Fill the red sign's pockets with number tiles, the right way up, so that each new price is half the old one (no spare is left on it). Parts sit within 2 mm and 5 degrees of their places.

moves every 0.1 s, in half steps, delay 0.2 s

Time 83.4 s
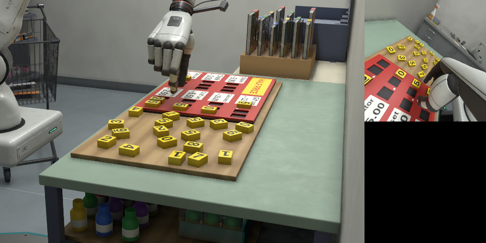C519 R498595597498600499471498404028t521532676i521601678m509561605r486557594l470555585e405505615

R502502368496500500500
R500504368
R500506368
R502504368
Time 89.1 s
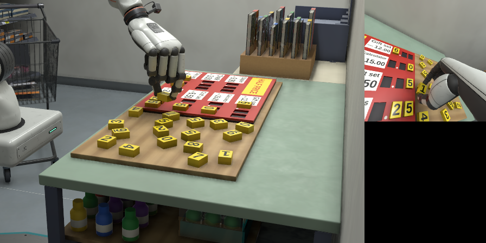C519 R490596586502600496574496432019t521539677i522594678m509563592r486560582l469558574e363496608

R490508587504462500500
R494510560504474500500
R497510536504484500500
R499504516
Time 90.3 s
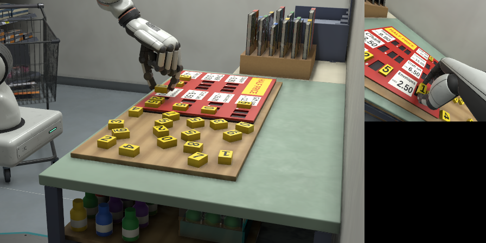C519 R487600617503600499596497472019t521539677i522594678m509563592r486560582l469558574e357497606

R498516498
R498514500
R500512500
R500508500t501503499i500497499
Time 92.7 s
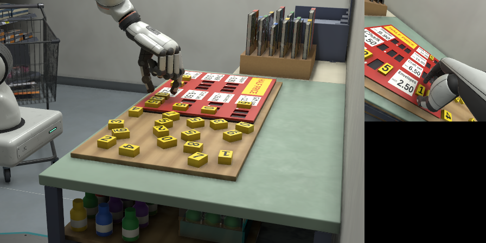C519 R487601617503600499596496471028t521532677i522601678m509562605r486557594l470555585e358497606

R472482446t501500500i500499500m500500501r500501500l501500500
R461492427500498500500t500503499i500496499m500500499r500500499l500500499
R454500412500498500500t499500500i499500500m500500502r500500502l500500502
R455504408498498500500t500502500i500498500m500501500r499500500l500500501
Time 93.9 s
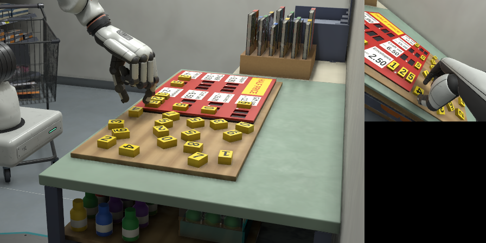C519 R471600585504600500596496474021t521537676i521596678m509562604r486557593l470556584e342500615

R500508500
R500516500
R500522500
R500522500t500502500i500498500
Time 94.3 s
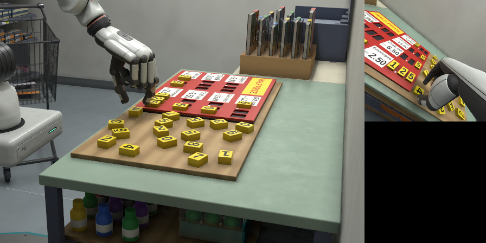C519 R471601585503600499596497474021t521537676i521596678m509561606r486557593l470555585e342500614

R500520500m499501499
R500514500t500505499i500496499m500500496r500500497l500501497
R500510500t500504500i500496500m499500500r500500501l500501500
Rr500500501l500500501
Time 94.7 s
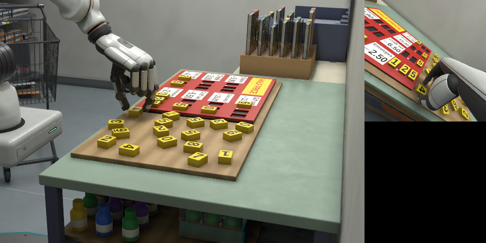C519 R471606585503600499596497474019t521538676i522595678m509562605r486557593l470555585e345499614

Rt500502501i500498501
R498500498t500503500i500496500m500501501
Rt500504500i500495500
Rt499500500i500498500
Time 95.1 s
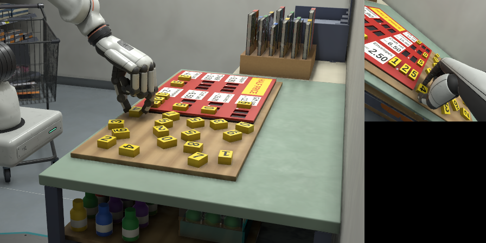C519 R471607585503600499596497474014t522542677i522592678m508561605r486557594l470555585e345499613

R500498500t500503499i500496499m500500499r500500498l501500498
R500492500t500506498i500494498m500500495r500500496l501501496
R500482500r500500496
R498470500t501507499i501494499m500500495r500500496l501501496
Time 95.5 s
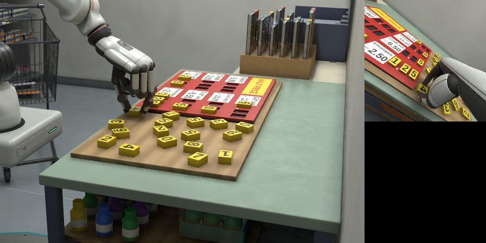C519 R471607585503600499596497474012t521543676i522589678m509562605r486557593l470555584e345499613

R500464502m500500496r500500496l501501496
R511466511500496500500m500500496r500500496
R524470526500488500500m500500496r500501496l500501497
R547476548500476500500m500500496r500501496l500501497
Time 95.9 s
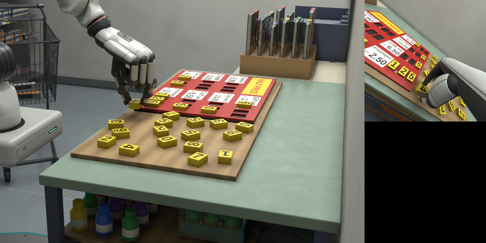C519 R471601586504600499597496474011t522544677i522589678m509562598r486557587l470557579e342500614

R563482567502468500500m500500496l500501497
R575488576502464500500m500501496r500501497
R578490582502460500500
R580494584502458498500r499502499
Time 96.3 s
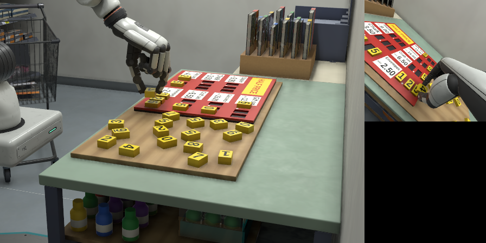C519 R480596595503600499599497489011t522544677i522589679m509563594r486558583l470558575e349498611

R580496584502456498500
R580498586504452498500
R580500586504450496500
R580502584504446496500
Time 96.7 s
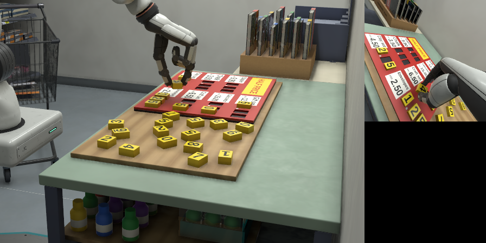C519 R499595615502600499597499525011t522544677i522589679m509563592r486560582l469558574e367496608

R580502582504442498500
R580504584504442498500
R580506584504442496500
R575508578504444496500
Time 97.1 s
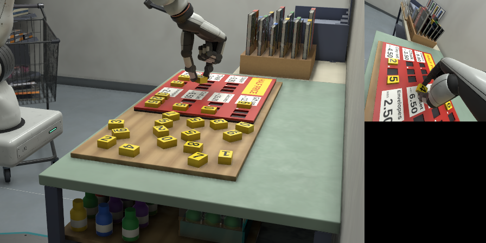C519 R517595634501600500578499562011t522544677i522589679m509563592r486560582l469558574e391499608

R571506573504446498500
R565508567504452498500
R558508560504460498500
R543510545504470498500
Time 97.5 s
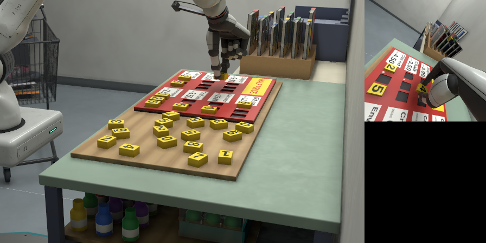C519 R533597651501600501546498589011t522544677i522589679m509563592r486560582l469558574e417512611

R526510528502482498500
R513506511
hold
R498498498502500500500
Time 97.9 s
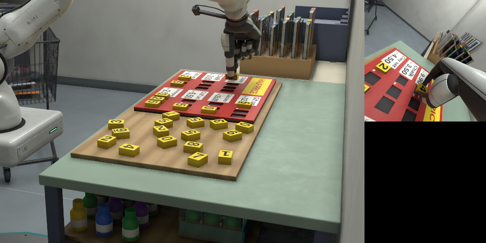C519 R541600659501600502529498596011t522544677i522589679m509563592r486560582l469558574e433526614

hold
hold
R498504500500502498500
R498510500
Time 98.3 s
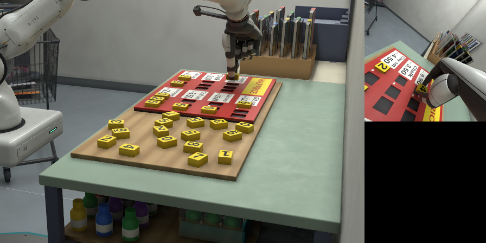C519 R542600660501600503528497596011t522544677i522589679m509563592r486560582l469558574e434527614

R498512500
R498514498
R498512498
R498508498500502500500t500505499i500495499
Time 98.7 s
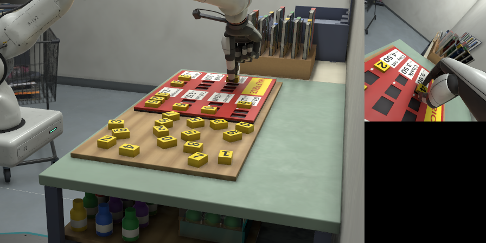C519 R542602660501600503529497596011t522544677i522589679m509563592r486560582l469558574e434527615

R498504498t500502500i500498500
Rt500499500i500501500
R496500500t500499500i500501500
Rt500498500i500502500
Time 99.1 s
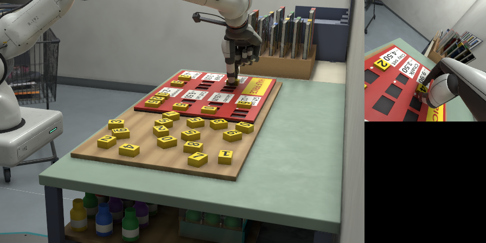C519 R542605660501600503530497595012t521543677i522589679m509563591r486560582l469558574e434527615

R498498500t500498500i500503500
Rt500494500i499506500m500499502r500499502l500499502
Ri499505499m500499507r500500504l500500504
Rt500497499m500500506r500499505l500499505
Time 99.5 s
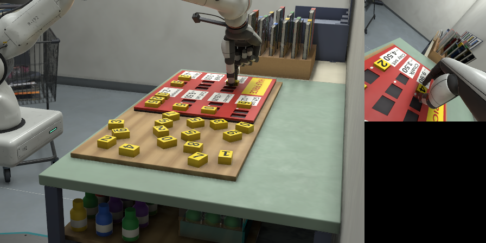C519 R542605660501600503530497595016t521541677i522592679m509563592r486560582l469558574e434527615

Ri500500499m500500505r500500505l500500504
R498494498m500500503r500500505
R498488498i500499500m500500503r500500503l500500502
R496480498m500500503r500500503l501500502
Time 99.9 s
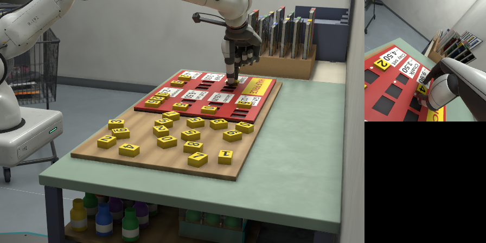C519 R542605660501600503530497595021t521537676i521596678m509562598r486559588l469557580e434527615

R496474498m500500503
R497470490500502500500t500499501m500500503r500499502l501500502
R492472471500508500500m499500503r500499502l500499501
R486476443502520500500m499500503l500499501
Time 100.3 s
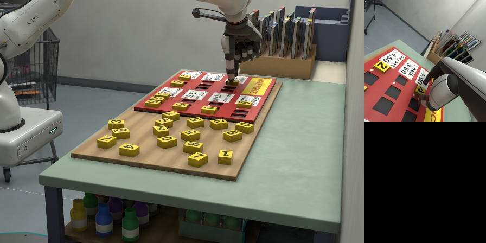C519 R542601660501600503530497595021t521537676i521596678m509562602r486559592l469557582e434527614

R480480412502532500500r500499501l500499501
R474484388500540500500m500500502l501499501
R473488378500544500500l501499501
R471492374500546500500
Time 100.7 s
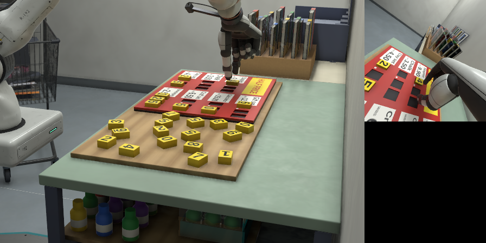C519 R539596645502600504547496588022t521536677i522596678m509562605r486557593l469556584e427519610

R471494372498546500500
R471494372498546500500
R473494374498546502500
R473498372498546502500
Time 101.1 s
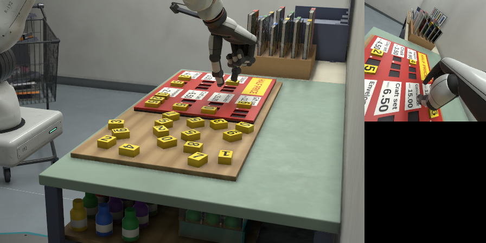C519 R533595618503600503574495567022t521536677i522596678m509561605r486557594l470555584e412509603

R473500374498546500500
R471500374496546500500
R471500372496546502500
R473502374496544502500
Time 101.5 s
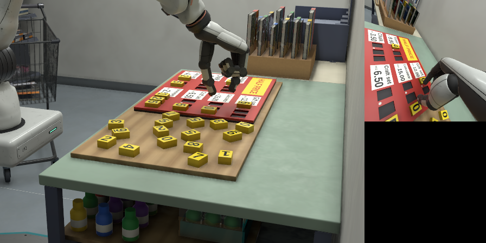C519 R528595590504600503593495537022t521536677i522596678m509561605r486557594l470555584e402504599

R475504374498546500500
R473504374498546500500
R473504372496546502500
R473504372496546502500
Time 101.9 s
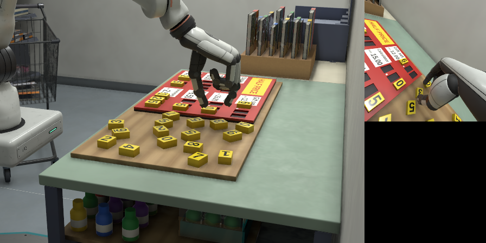C519 R523596566504600502600496508022t521536677i522596678m509561605r486557594l470555584e396502595

R475506372496544502500
R475506374496540500500
R473508372496538500500
R475506382496534500500
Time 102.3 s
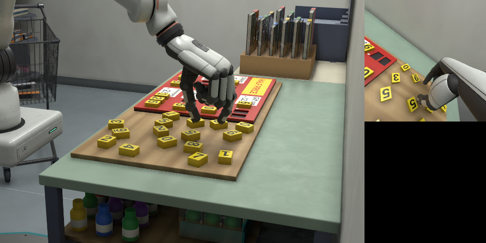C519 R516597535504600501595497470022t521536677i522596678m509561605r486557594l470555584e396503591

R479508398498530502500
R486508423496522502500
R490508449496514502500
R494504475
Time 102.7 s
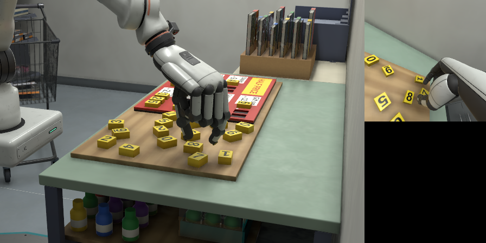C519 R511599511503600500585497448022t521536677i522596678m509561605r486557594l470555584e398505585

hold
R500498500498500500500
hold
hold
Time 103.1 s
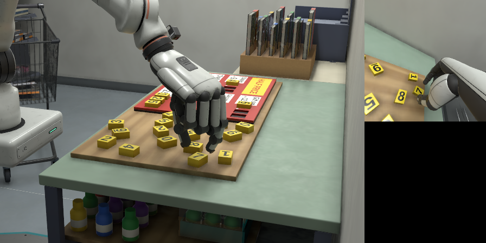C519 R510601506503600499583497445022t521536677i522596678m509561605r486557594l470555584e400506582

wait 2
R500498502
hold
R498498502
hold
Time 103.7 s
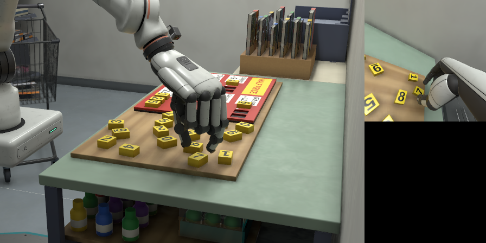C519 R511601506503600498583497445022t521536677i522596678m509561605r486557594l470555584e400506582

hold
R498506500
R498516500
R498522502
R498520502t500503500i500498500
R498518502t500504499m500500499
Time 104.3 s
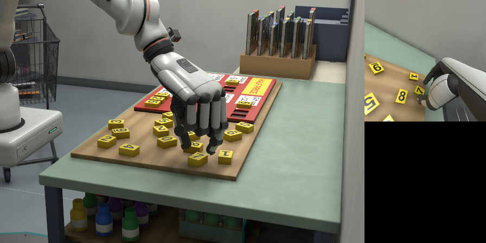C519 R510602506503600498583497445022t521536677i522596678m509561605r486557594l470555584e400507582

R498514502t500506499i500495499m500500496r500501496l500501497
R498508502t500505500i500496500m500501500r500500501l501500500
R498504500i500496500m500500502r500500501l500500501
Rt500503500i500497500
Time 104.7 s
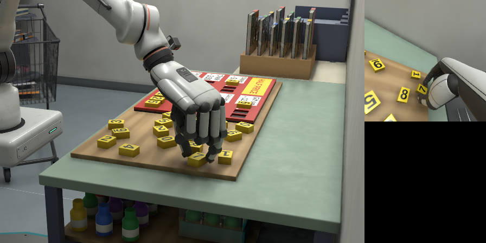C519 R510607507503600498583497445017t521540676i522594678m509561604r486557593l470556584e401507581

Rt500504500i500496500m500500501l500500501
Ri500496500
Rt500502499i500498499r500500499l501500500
R498496502t500505498i500495498m500500496r500500496l501501497
R498490502m500499495l501501496
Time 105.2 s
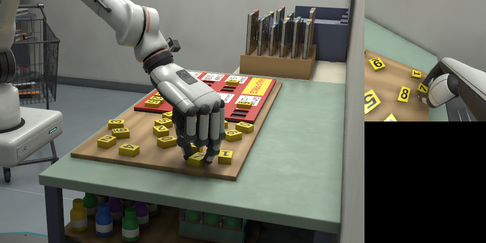C519 R510607506503600498583497445011t521544677i522590678m509562605r486557594l470555585e401507581

R500482502t500507499i500494499m500500495r500500496
R500470500m500500495r500500496l501501496
R498464504m500500495r500500496
R499464516500504500500m500500496r500501496l500501497
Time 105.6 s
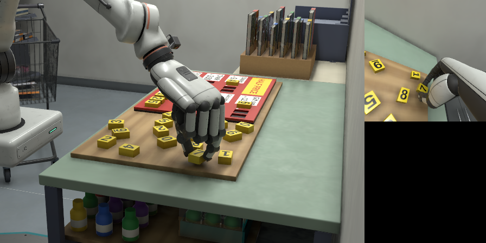C519 R510605507503600498583497445010t521545676i522590678m509562600r486557589l470557581e401507582

R503468536500508500500m500500496r500501496l500500497
R509476565500512500500t501506498m500500496r500501496l500501497
R513480591500516500500
R514486605500520502500m500501497r499502498l500501498
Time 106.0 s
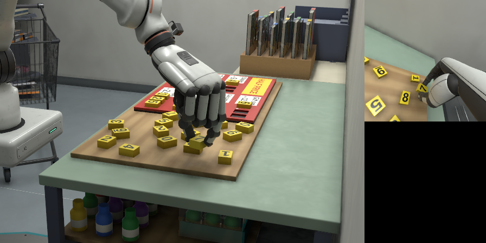C519 R511599510503600498582496442010t521545677i522590678m509562596r486558585l470558577e399505585

R516490611500524502500
R518492616500528500500
R516494613500530500500
R516498615502536502500
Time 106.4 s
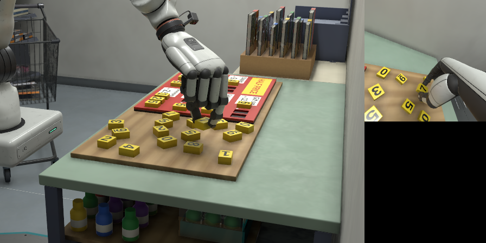C519 R515596534503600497570496429011t521545676i521590678m509563591r486559582l469559574e395502594

R516502613502544502500
R518502616502550502500
R518504616502552502500
R516508615502554502500
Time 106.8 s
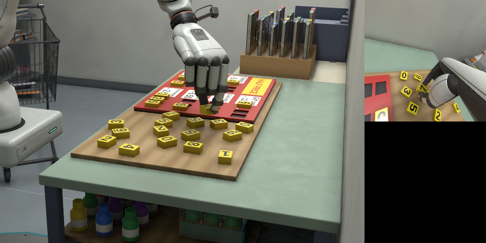C519 R518595559503600496546495411011t521545676i521590678m509563591r486560582l469559574e397502602

R516510613504554502500
R516510613504554504500
R516510611504552504500
R513514603504546502500
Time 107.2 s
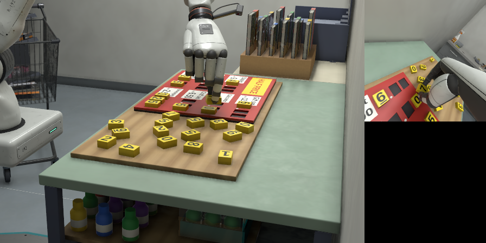C519 R522596583502600496507496400011t521545676i521590678m509563591r486560582l469559574e411508610

R510514585504538502500
R506514557504524502500
R504512532504514502500
R499508514
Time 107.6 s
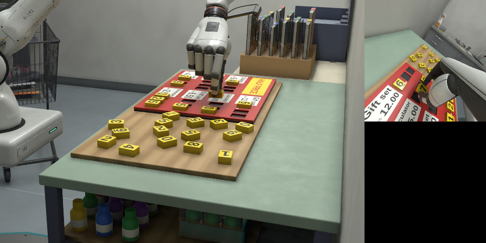C519 R525598603500600495475495403011t521545676i522590678m509563591r486560582l469559574e426520619

hold
hold
hold
hold
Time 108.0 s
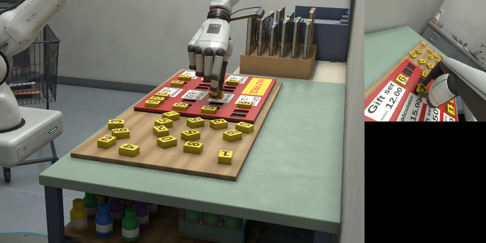C519 R526600606499600496471496404011t521545676i521590678m509563591r486560582l469559574e430524621

Rt500505499i501494498r500501499
R498498496
hold
hold
hold
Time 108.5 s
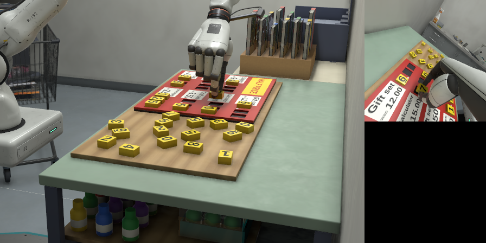C519 R526600606499600497471497404011t521545676i522590678m509563591r486560582l469559574e430523621

R496502498500502500500
R496510498
R496514498
R498514500
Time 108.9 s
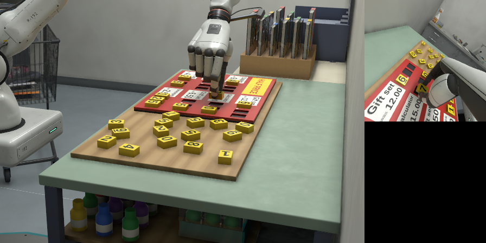C519 R526600606499600497470497405011t521544677i522589677m509563591r486560581l469559574e430524621

R498512500
R496510498t500505499i501496499
R496504498t500502500i500499500
R498500498t500499500i500501500
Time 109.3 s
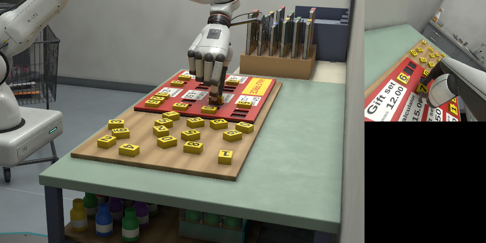C519 R526603606499600497470497405011t521544677i522589677m509563591r486560581l469559574e431524621

Rt500499500i500501500
Rt500498500i500502500
Rt500497500i500502500
Rt500496500i500503500
Rt500496500m500498504r500498503l500499502
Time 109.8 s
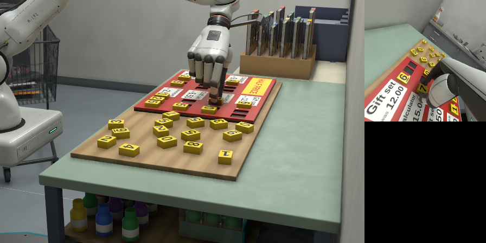C519 R525604606499600497470497405013t521543677i522591678m509563591r486560581l469559574e431524621

Rm500499507r500498506
Rt500498500i499502500m500499505r500499505l501496505
R498492500m500500503r500499503l502497505
R498486500m499500503r500500503l501497505
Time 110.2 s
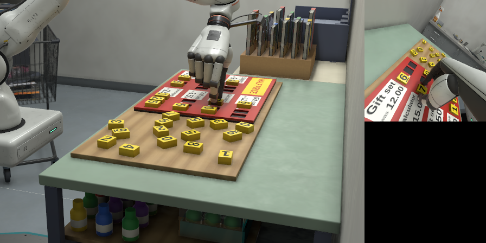C519 R526604606499600497470497405019t521538677i522594678m510561595r486558584l469558576e431524621

R498478498t501499500r500500503l501500502
R496474496m500500503r500500503l500500503
R491470487500494500500m500500503r500500503
R486472471500484500500m500500503r500500503
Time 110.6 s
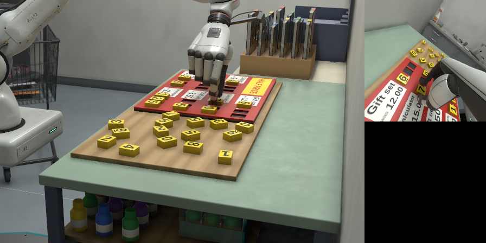C519 R526602606499600497470496405021t521537677i521596678m509561599r486558589l470554581e430524621

R478478446500470500500m500500503r500500503l501501502
R471486428500458500500m500500503r500499502
R466492415500450500500m500501503l500501501
R462498411500446498500
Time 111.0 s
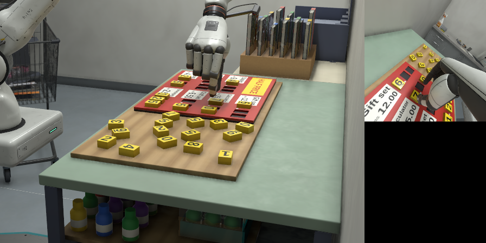C519 R523597599499600497483496402021t521537677i521597678m509561602r486558592l470555583e423517618

R463502409498446498500
R462504411498448498500
R465508423498454498500
R471510434498462498500
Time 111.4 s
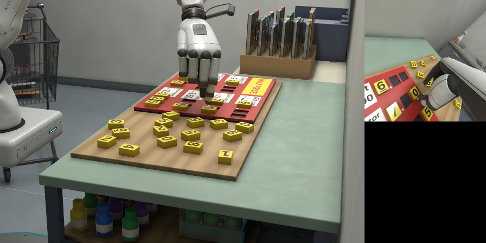C519 R516597581500600497522497402021t522537677i521597678m509561605r486557594l469555584e404504610

R481510455498474498500
R488510473498484498500
R493506487
hold
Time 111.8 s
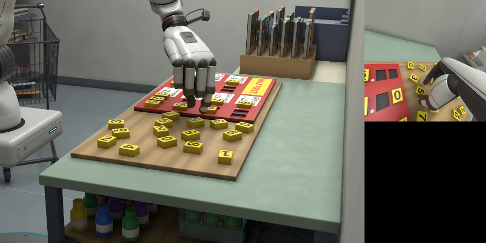C519 R511599567501600497549497413021t522537677i521597678m509561605r486557594l469555584e392500605

hold
R498498500500500500500
hold
hold
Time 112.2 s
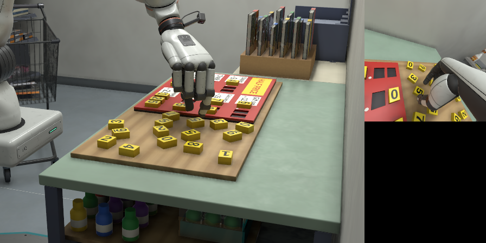C519 R510600566502600497551496414021t522537677i521597678m509561605r486557594l469555584e391500605

R498506500500502500500
R498516500
R498522500
R498522498t500503500i500498500
R498518498
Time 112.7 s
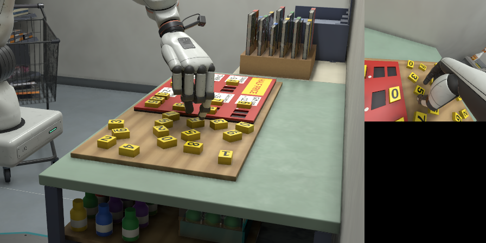C519 R510602566502600497551496414021t522537677i521597678m509561605r486557594l469555584e392500605

R498514500t500506499i501495499m500501497r500501497l501501497
R498508500t500504500i500496500m499501501r500500501l501500500
R498504500t500504500i500496500r500500501
Rt500503500
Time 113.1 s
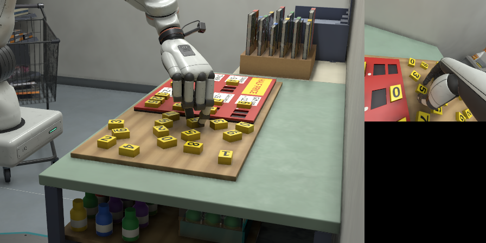C519 R510607565502600497551496414016t522541676i522594678m509562603r486558592l470556583e394500605

Rt500504500i500496500m500500501l500500501
Ri500496500
Rt499500500i500499500
Rt500504499i500496499m500500498r500500498l500500498
R498490500t500505498i500495498m500499495r500500496l501500496
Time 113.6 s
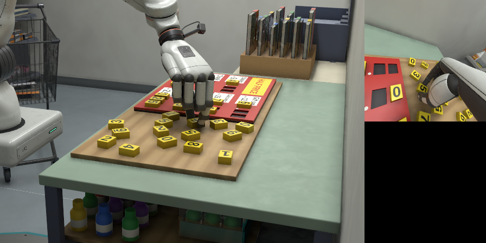C519 R510607565502600497551496414011t522544677i522591678m509562605r486557594l470556585e394500605

R498482500t501507498i501493498r500500496
R498470500m500500495r500500496l501501496
R498464502500498500500m500500495r500500496l501501496
R501464508500490500500r500500496
